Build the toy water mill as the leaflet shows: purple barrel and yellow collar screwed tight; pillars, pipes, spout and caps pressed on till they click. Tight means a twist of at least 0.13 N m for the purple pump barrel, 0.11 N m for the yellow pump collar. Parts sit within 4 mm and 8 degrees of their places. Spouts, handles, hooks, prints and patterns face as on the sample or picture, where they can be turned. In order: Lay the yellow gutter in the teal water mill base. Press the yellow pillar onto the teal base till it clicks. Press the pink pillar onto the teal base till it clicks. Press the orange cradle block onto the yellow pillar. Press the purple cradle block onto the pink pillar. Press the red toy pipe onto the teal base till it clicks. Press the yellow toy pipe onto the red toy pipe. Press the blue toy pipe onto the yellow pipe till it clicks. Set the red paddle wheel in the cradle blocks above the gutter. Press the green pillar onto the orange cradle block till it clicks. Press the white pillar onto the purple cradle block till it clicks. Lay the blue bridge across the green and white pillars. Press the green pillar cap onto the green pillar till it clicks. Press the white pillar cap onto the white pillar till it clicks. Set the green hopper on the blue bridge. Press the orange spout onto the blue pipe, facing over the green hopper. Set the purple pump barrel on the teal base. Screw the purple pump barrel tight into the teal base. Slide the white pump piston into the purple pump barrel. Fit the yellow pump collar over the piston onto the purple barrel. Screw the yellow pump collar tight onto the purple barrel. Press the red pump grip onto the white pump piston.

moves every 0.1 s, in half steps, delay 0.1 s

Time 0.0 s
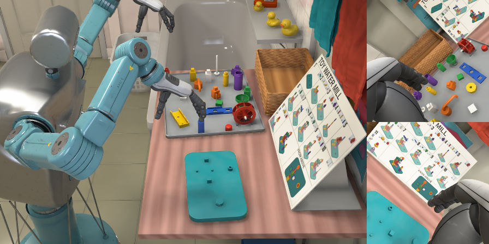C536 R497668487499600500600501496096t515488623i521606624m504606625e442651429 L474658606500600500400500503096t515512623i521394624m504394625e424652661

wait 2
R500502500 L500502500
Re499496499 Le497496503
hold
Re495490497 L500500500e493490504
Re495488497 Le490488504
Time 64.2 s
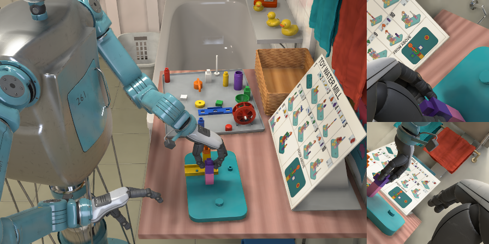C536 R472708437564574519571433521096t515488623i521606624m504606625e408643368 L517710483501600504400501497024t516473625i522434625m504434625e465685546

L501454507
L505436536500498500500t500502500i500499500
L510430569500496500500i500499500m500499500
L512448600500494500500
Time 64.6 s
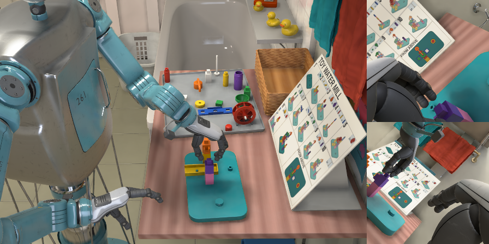C536 R472708437564574519571433521096t515488623i521606624m504606625e408644368 L517701486501600503400502497030t516476625i522431625m504431625e468683547

L509474621499494501500t499500500i499499500
L506494632499494501500e486510604
L504500633500492500500e477506609
L498504633501492501500e466502609
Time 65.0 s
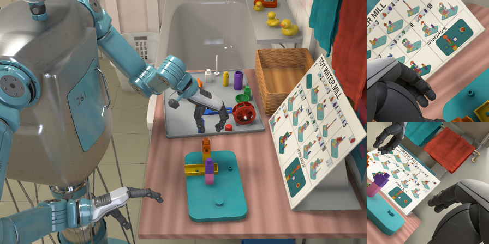C536 R472708437564574519571433521096t515488623i521606624m504606625e408644368 L519694510501600502400501492031t515476625i521431625m504431625e467684564

L493508630501492501500e454496608
L489510631500494500500
L486510631500494500500
L480512631500492500500
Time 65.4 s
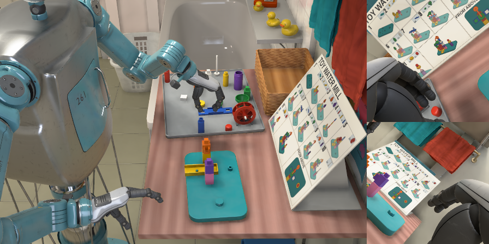C536 R472708437564574519571433521096t515488623i521606624m504606625e408643368 L518696538501600502401501487031t515476625i521431625m504431625e458684587

L476514629500492500500
L470514626500492500500
L468514626500494500500
L465514626501494501500
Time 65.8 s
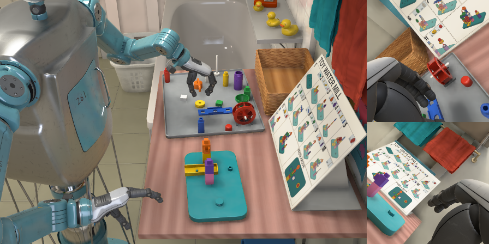C536 R472708437564574519571433521096t515488623i521606624m504606625e408643368 L513698565501600501402501482031t515476625i521431625m504431625e440676609

L459516625501492501500e391456544
L456516625500492500500e386468519
L452516623500492500500
L449516623501492501500
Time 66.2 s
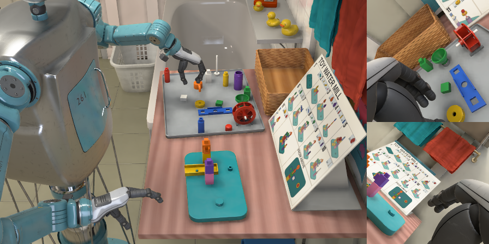C536 R472708437564574519571433521096t515488623i521606624m504606625e408644368 L505701591500600500402501478031t515476625i521431625m504431625e417667619

L445518622501492501500
L441518620500494500500
L440516616500494500500
L445514603500494500500e450488480
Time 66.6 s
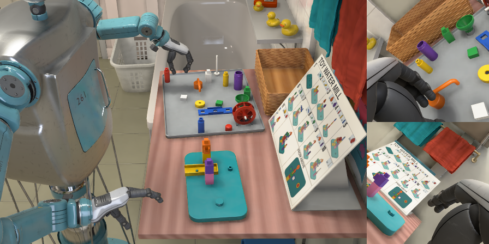C536 R472708437564574519571433521096t515488623i521606624m504606625e408644368 L493705616500600500404500474031t515476625i521431625m504431625e397661617

L451514587500494500500e466504477
L462512566e477504483
L473508545501498501500
L486502523
